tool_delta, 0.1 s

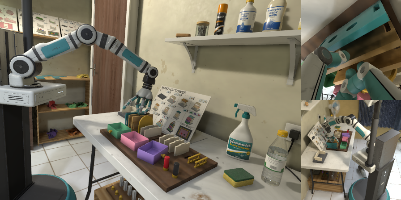R -36 295 1033, -19 97 -15, 61 0 -79, 19, tips 0 -16 147, -20 7 93, 11 14 147, -10 15 146, -97 -32 140. Base. Camera 1153, 2 20 98, 100 -10 0

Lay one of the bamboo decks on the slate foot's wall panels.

R503499507500500500499t500500499i500500501m500500500r500499500l501500500 B500500500
